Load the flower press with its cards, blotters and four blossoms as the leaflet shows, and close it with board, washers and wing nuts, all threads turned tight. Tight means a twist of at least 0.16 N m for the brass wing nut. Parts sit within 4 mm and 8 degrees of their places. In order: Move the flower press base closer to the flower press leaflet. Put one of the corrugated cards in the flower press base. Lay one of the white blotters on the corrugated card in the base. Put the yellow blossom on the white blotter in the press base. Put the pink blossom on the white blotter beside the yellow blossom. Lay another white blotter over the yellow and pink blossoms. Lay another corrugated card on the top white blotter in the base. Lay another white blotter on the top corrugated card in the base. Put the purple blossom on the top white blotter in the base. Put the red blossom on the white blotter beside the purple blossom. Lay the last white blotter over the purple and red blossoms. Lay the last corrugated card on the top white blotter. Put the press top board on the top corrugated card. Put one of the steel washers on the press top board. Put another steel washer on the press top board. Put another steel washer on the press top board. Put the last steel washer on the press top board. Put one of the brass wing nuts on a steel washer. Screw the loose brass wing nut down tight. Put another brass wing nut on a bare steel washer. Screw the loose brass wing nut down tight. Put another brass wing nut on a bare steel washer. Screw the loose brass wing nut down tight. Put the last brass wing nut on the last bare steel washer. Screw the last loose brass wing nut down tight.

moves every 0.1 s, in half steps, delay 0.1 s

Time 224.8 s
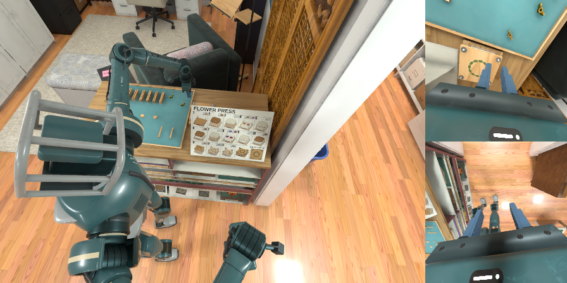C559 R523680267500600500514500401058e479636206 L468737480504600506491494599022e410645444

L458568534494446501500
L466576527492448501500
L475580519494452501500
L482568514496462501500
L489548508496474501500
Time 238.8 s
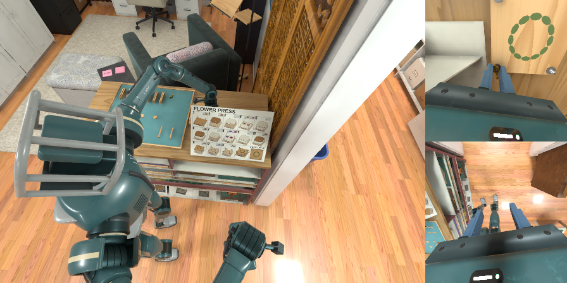C559 R523680267500600500514500401058e479636206 L502758450499600494559505581015e448653438

L500500500499608492500
L500500500499608492500
L500500500499608492500e493508505
L500500500499608494500e506496497
L500500500499610494500
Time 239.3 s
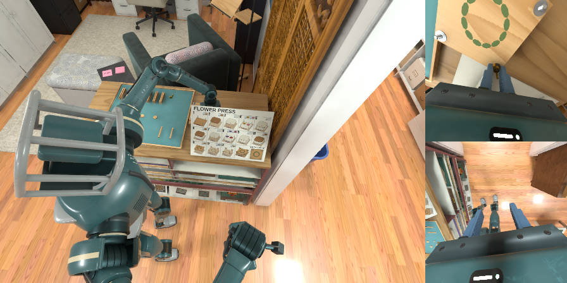C559 R523680267500600500514500401058e479636206 L502758450499600494600501500015e445656440

L500500500499608492500e498500500
L500500500499608492500e502494498
L500500500499606492500
L500500500499594494525
L500500500500516500500
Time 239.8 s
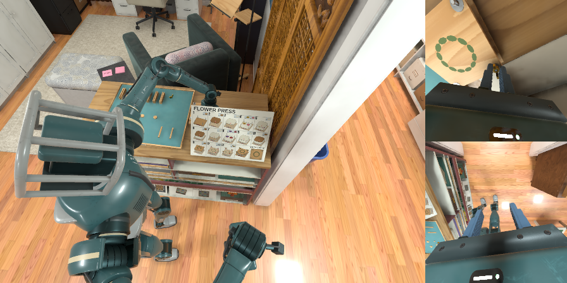C559 R523680267500600500514500401058e479636206 L502758450499600494555495416015e443658441

L500500500501434504500
L502500500501398506500e513484492
L500500500501392506500
L500500500501392508500
L500500500501392508500e520482486
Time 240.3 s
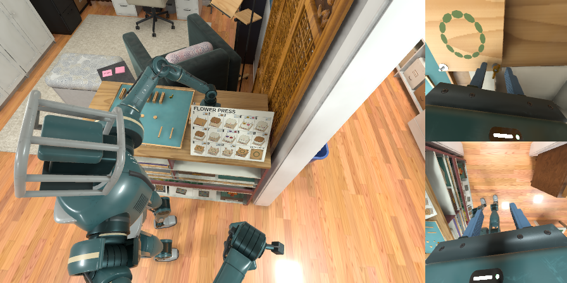C559 R523680267500600500514500401058e479636206 L502758450499600494599500487040e446655439

L500498500501394506500
L500500500501392506500
L500500500500392508500e525484483
L500500500500390508500e522488486
L502500500501392508500e509494492
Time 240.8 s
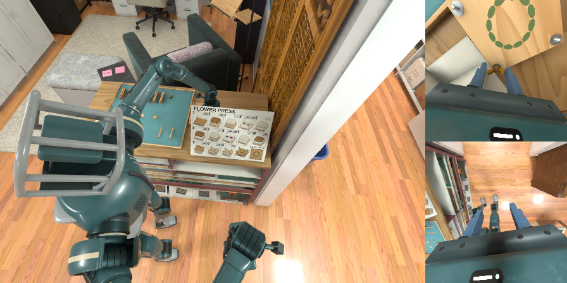C559 R523680267500600500514500401058e479636206 L502757450499600494562505579040e452650435

L500500500501392508500e502498498
L498500500501392508500e498502502
L498500500501398506493
L500500500501422504500e500500500
L502500500501450504500e495506505
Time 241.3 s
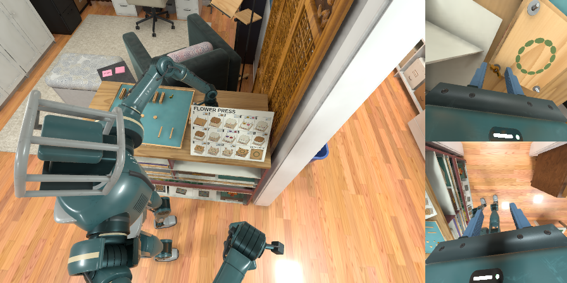C559 R523680267500600500514500401058e479636206 L502757450500600494473506596033e452650435

L500502500500474502493
hold
L498500500500500500493
hold
L500500500500500500495
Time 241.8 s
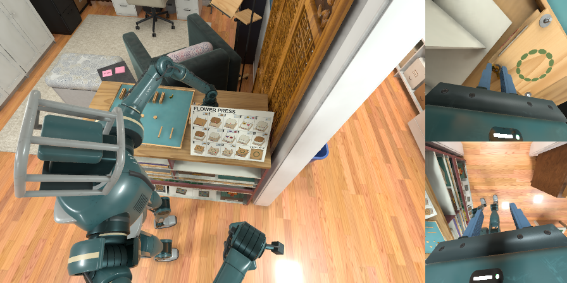C559 R523680267500600500514500401058e479636206 L502758450499600494462505592019e451650436

hold
hold
L500500500500518500500
L500500500500540498500
L500500500499568494500
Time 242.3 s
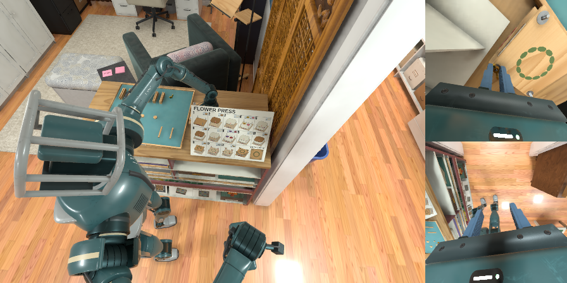C559 R523680267500600500514500401058e479636206 L502758450499600494476505597015e450651436

L500498500499594494500
L500498500499606494500e484514511
L500500500499608492500
L500500500499608492500
L500500500499608492500
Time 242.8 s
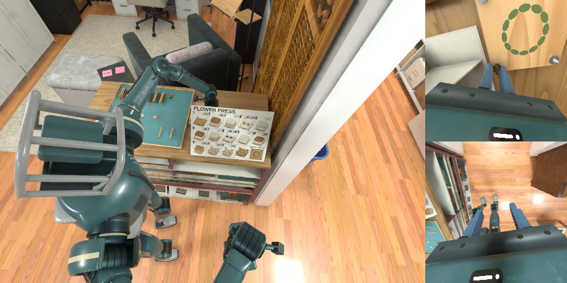C559 R523680267500600500514500401058e479636206 L502757450499600494567505574015e445656440

L500500500499608492500e496504503
L500500502499608494500
L500500500499608494500e502502500
L500500500499608492500e500500500
L500500500499608492500e502494498
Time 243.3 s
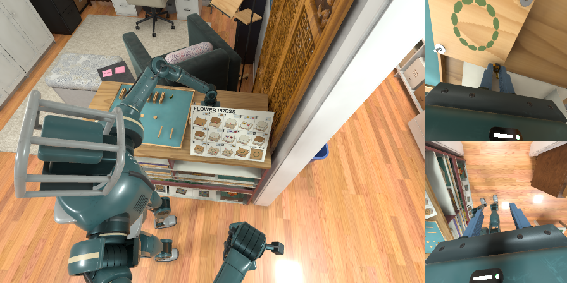C559 R523680267500600500514500401058e479636206 L502758450499600494598500480015e444657441

L500500500499608492500
L500500500500608492500e493508505
L500500500499592494525
L500500500500518500500
L500500500501436504500
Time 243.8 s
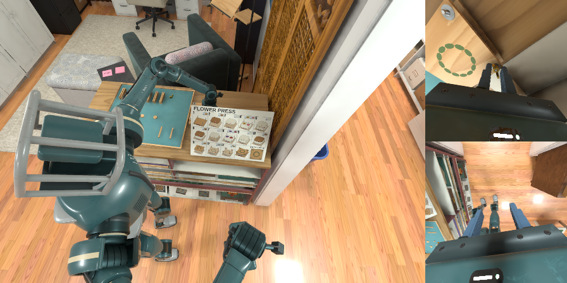C559 R523680267500600500514500401058e479636206 L502758450499600494559496419029e443658441

L502500500501398506500e513486492
L500500500501392506500
L500500500501392508500
L500500500501392508500e518484488
L500500500501390506500e522480486
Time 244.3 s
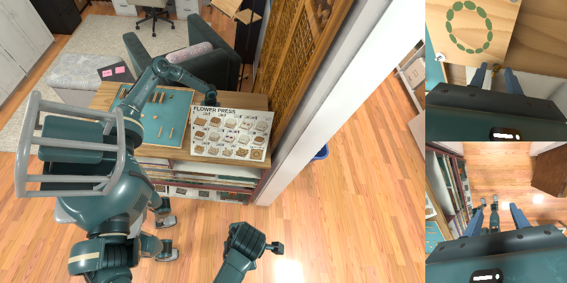C559 R523680267500600500514500401058e479636206 L502758450499600494600501507040e447654439

L500500498501392506500
L500500500500392508500
L500500500500392508500
L500500500501392508500
L500500500501392508500e505494495
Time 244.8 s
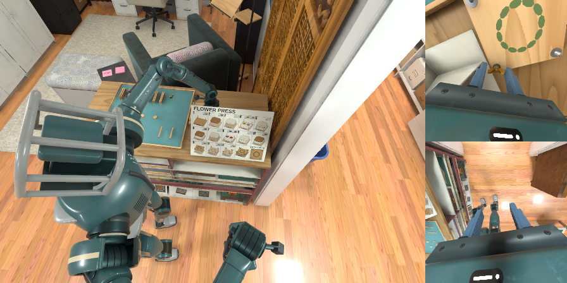C559 R523680267500600500514500401058e479636206 L502758450499600494544506589040e452650435

L500500500501392508500e496502503
L498500500501396506493
L500500500501420504500e500496498
L500500500501452504493e496504503
L500500500500492502500
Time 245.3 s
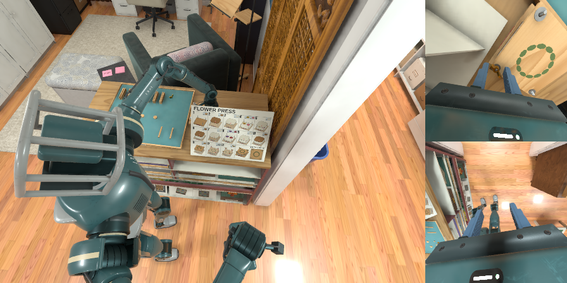C559 R523680267500600500514500401058e479636206 L502757450499600494465505594028e452650435

L500500500500530498493
L500500500499568494500
L500500500499596494493e482514514
L500500500499606494500
L500500500499608492497
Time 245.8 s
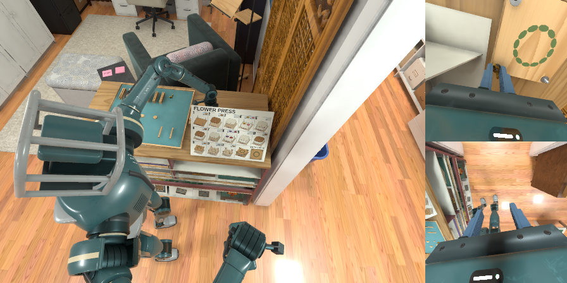C559 R523680267500600500514500401058e479636206 L502757450499600494531506595015e448653438

L500500500499608492500e484516511
L500500500499608492500
L500500502499608494500e491512506
L500500502501608494500e498506502
L500500502500608492500e502498500
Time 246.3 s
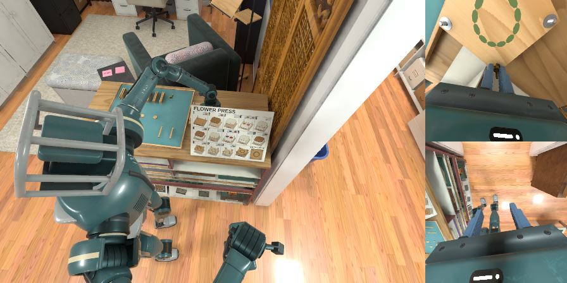C559 R523680267500600500514500401058e479636206 L502757450499600494598502521013e444657441

L502500500499608492500e500500500
L502500500499608492500e502500500
L500500500499608492500
L500500500499608494500
L500500500499602494500
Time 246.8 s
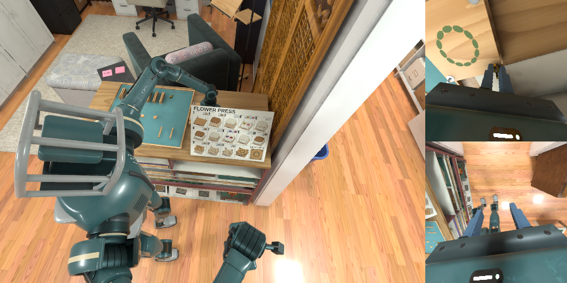C559 R523680267500600500514500401058e479636206 L502757450499600494568496427013e443658441

L500500500499564496500
hold
hold
hold
L500500500500454502527e507492497
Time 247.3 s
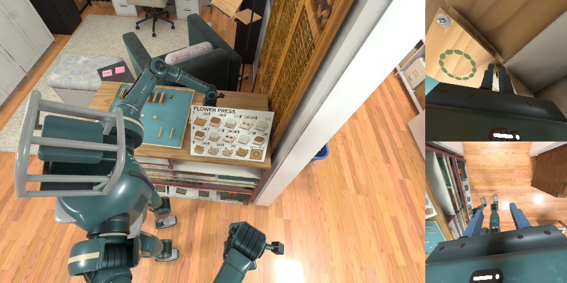C559 R523680267500600500514500401058e479636206 L502757450499600494545495411013e443659442

L500500500501408506500
L500500498501394506500
L500500500501392506500e515484491
L500500500501390508500
L500500500501392508500
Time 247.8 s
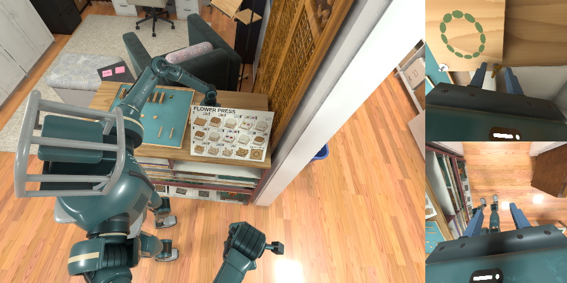C559 R523680267500600500514500401058e479636206 L502757450499600494599500487040e446655439

L500500500499392506500e518484488
L500500500501390506500
L500500500501394508500
L500500498500394508500e523486483
L500500500501394508500e516488487
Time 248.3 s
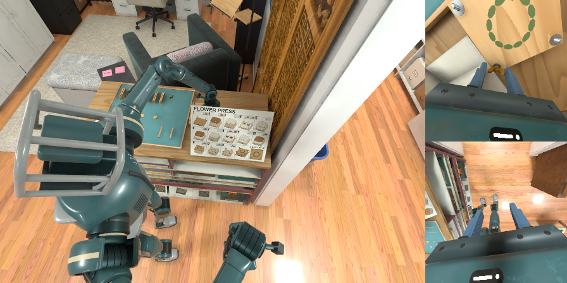C559 R523680267500600500514500401058e479636206 L502757450499600494553506585040e451650436

L500500500501392508500e504498497
L498500500501392506500e496502503
L498500500501396506493
L500500500499420506500e504502499
L502500500501452504500e495506505
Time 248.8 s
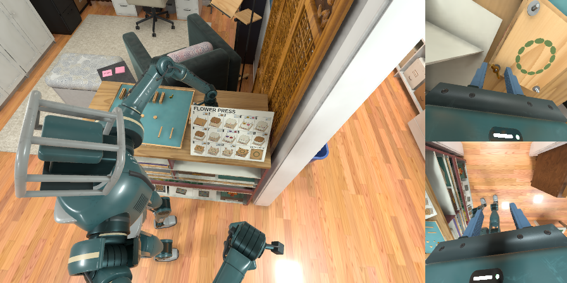C559 R523680267500600500514500401058e479636206 L502757450499600494472506596033e452650435

L500502500500492500493
L500500500500530498500
L500500500499568496493
L500500500499596494500e488512510
L500500500499606492493
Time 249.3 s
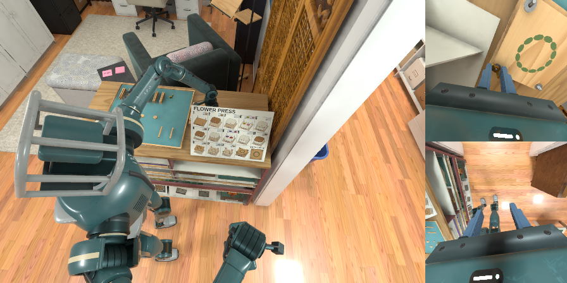C559 R523680267500600500514500401058e479636206 L502758450499600494511506599019e449652437

L500500500499608492500e486514511
L498500500499610492500
L500500502499608492500
L500500502501606494500
L500500502500606492500e494504503
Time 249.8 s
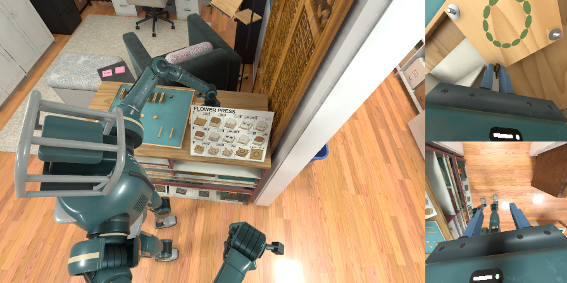C559 R523680267500600500514500401058e479636206 L502758450499600494595503531013e444657441

L500500500499608492500e504494497
L500500500499610494500
L500500500499610494500e502502500
L500500500499608492500
L500500500499608492500e493504503
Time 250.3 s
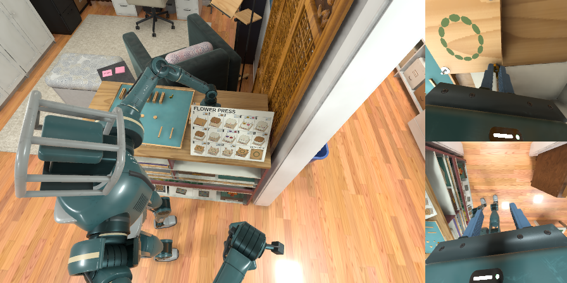C559 R523680267500600500514500401058e479636206 L502758450499600494581497441013e444657441

L500500500499592494527
L500500500500516498500
L500500500501434504500
L500500500501398506500
L500500500501392508500
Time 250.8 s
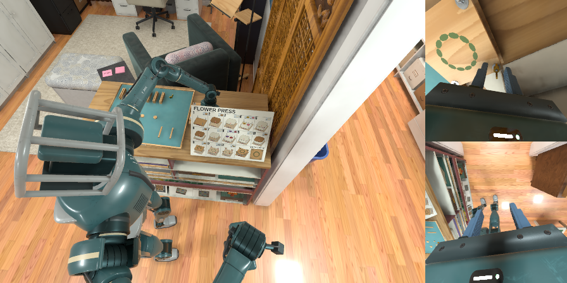C559 R523680267500600500514500401058e479636206 L502758450500600494590498457040e444657441

L500500498501392508500e518482488
L500500500501392508500
L500500500501392506500e520482486
L500500500501392506500
L500498498500392508500
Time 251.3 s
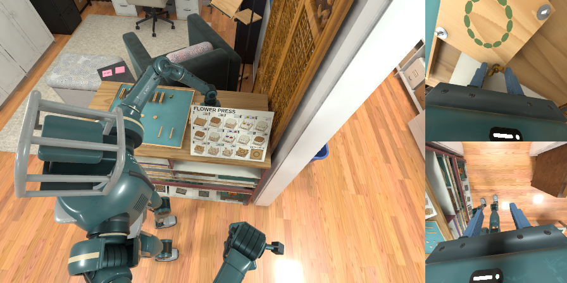C559 R523680267500600500514500401058e479636206 L502758450500600494588503547040e449652437

L500500500500392508500
L500500500501392508500
L500500500501392508500e507494495
L500500500501392508500e500500500
L498502500501398506493
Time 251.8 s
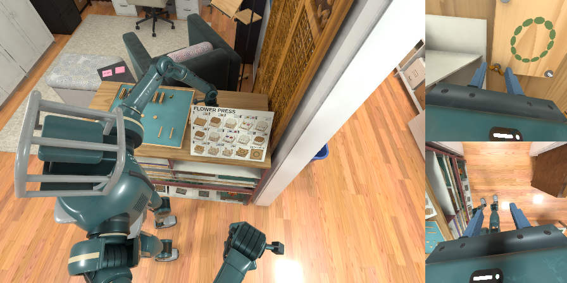C559 R523680267500600500514500401058e479636206 L502757450499600494504506600040e452650435

L500500500501420506500e496502503
L502498500501450504493
L498500500500476502493
L500500500500492500493
L500500500500498500493
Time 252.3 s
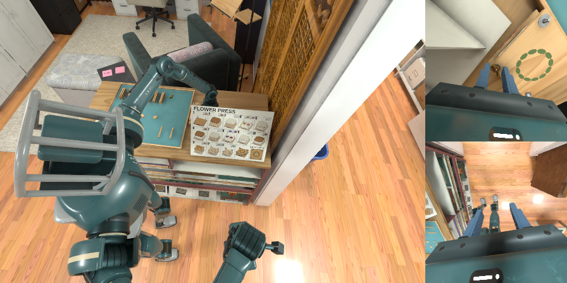C559 R523680267500600500514500401058e479636206 L502757450499600494462505592022e452650435

L500500500500500500493
L500500500500502500493
hold
hold
L500500500500516498500
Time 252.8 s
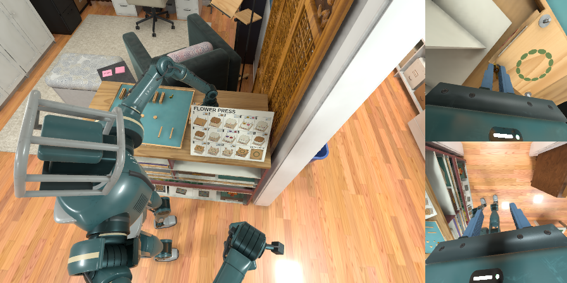C559 R523680267500600500514500401058e479636206 L502757450499600494462505592013e452650435

L500500500499538496500
L500500500499570496500
L500500500499594494500
L500500500499606492500e482516514
L500500500499608492500
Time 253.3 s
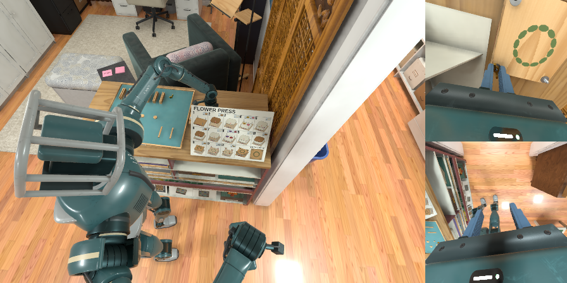C559 R523680267500600500514500401058e479636206 L502757450499600494541506591013e447653438

L500500500499608494500
L500500500499608494500
L500500500499608492500e489510506
L500500500499608492500e498500500
L500500500499608492500e500500500
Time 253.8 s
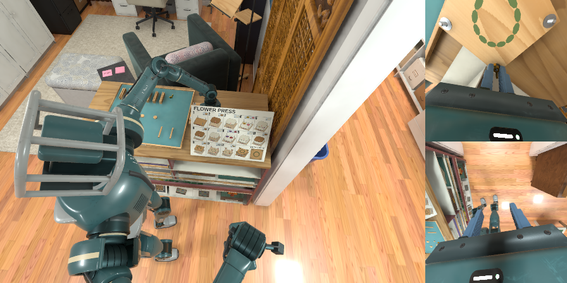C559 R523680267500600500514500401058e479636206 L502757450499600494598502521013e444656440

L500500500499608492500e500498500
L500500500499608492500
L500500500501608494500e500500500
L500500500500610492500
L500500500499592494527
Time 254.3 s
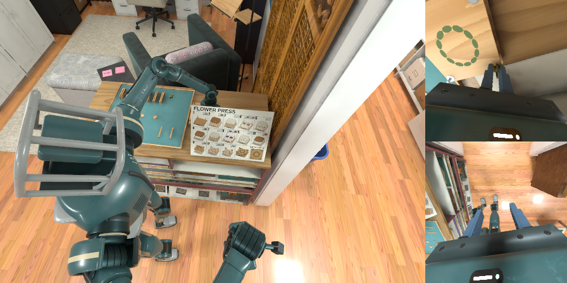C559 R523680267500600500514500401058e479636206 L502757450499600494567496426013e444657441

L500500500498514500500e504498497
L500500500501434504500
L502500500501400506500
L500500500501392506500
L498500500501390508500e518482488
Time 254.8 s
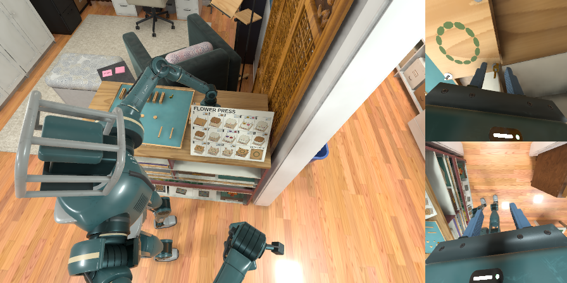C559 R523680267500600500514500401058e479636206 L502758450500600494597499476040e445655440

L500500500500392508500
L502500500501392508500
L500502500501390508500e521482484
L500500500501392506500
L500498500501394506500
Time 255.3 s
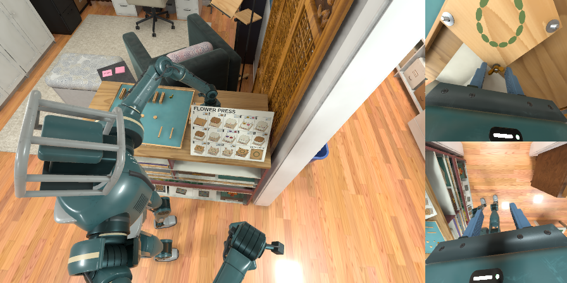C559 R523680267500600500514500401058e479636206 L502758450500600494577504564040e451651436

L500500500501392508500e505496495
L500500500500392508500
L498502500500392508500e500500500
L500500500501398508493e494502503
L498500500501422506500
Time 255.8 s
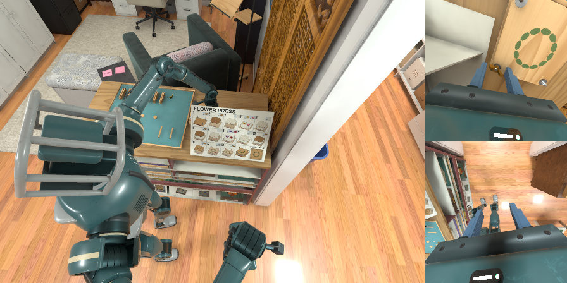C559 R523680267500600500514500401058e479636206 L502758450499600494484506599036e452650435

L500500500500454502493
L502500500500492500493
L500500500500528498493
L498500500499568496493
L500500500499596494493
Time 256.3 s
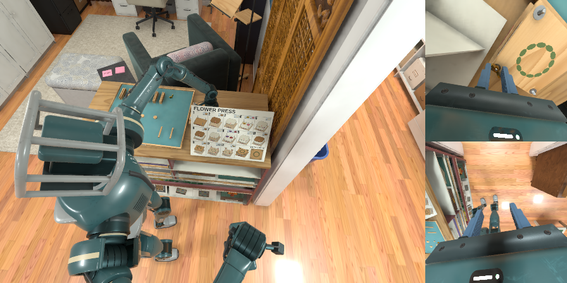C559 R523680267500600500514500401058e479636206 L502757450499600494491506599019e450651436

L500500500499606492493e480514514
L500500500499608492500
L500500500499610492500
L500500500499608492500
L500500502500608492500e489514508
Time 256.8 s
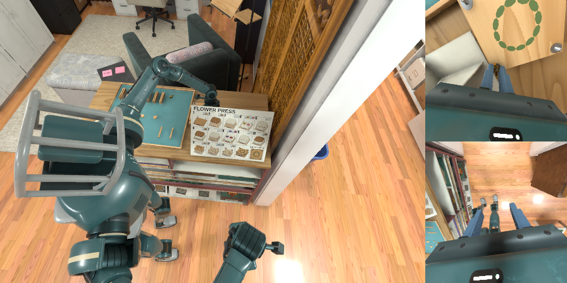C559 R523680267500600500514500401058e479636206 L502757450499600493581504558013e445656440

L500500502500608492500e500500500
L500500500499608494500
L500500500499608494500e502500500
L500500500499608492500
L500500500499608492500e493504503
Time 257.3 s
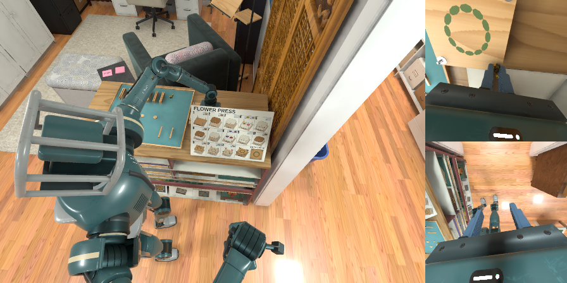C559 R523680267500600500514500401058e479636206 L502758450499600494592498460013e444657441

L500500500499608492500
L500500500499600494500
L500500500499562496500
hold
hold
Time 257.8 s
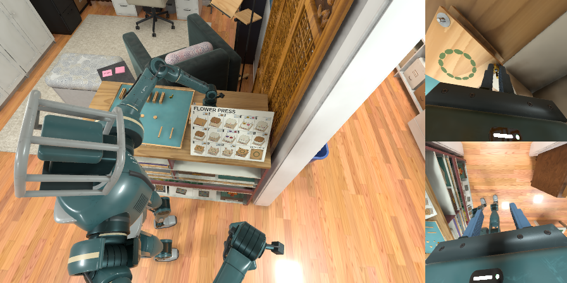C559 R523680267500600500514500401058e479636206 L502758450499600494544495411013e443659442

L500500500500500500500
hold
L500500500500492500527
L500500500500454502500
L500500500501414506500e513484492
L500500500501394508500
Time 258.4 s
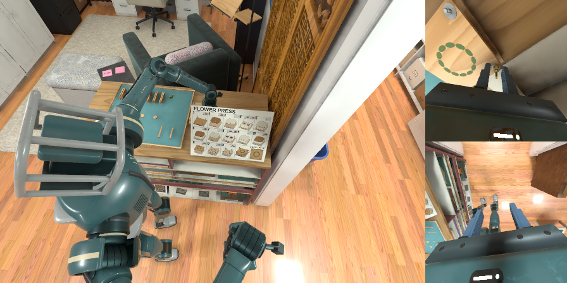C559 R523680267500600500514500401058e479636206 L502758450499600494572496431034e444657441

L500498500501392508500
L500500500501392506500
L500500498501392506500e518482488
L500500498501392508500
L502500500501392508500
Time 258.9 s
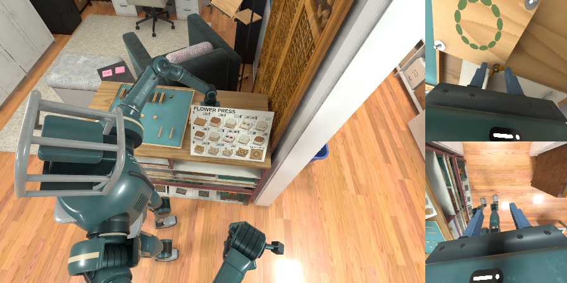C559 R523680267500600500514500401058e479636206 L502757450500600494596502527040e448653438

L500500500500392508500e520486486
L500500500499392506500
L500500500501394506500
L500500500501392508500e509496494
L500500500501392508500e498502502
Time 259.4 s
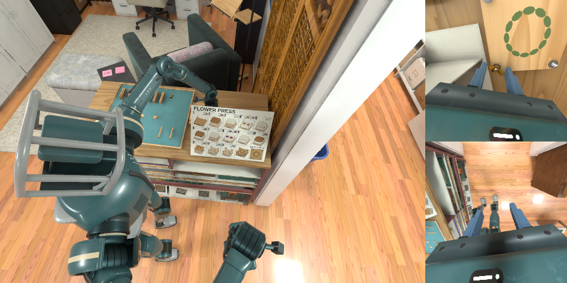C559 R523680267500600500514500401058e479636206 L502757450500600494525506597040e452650435

L498502500501396508493
L498500500499422506500e502502500
L500500500500454502493e493504505
L500500500500492500500
L500500500500526498493
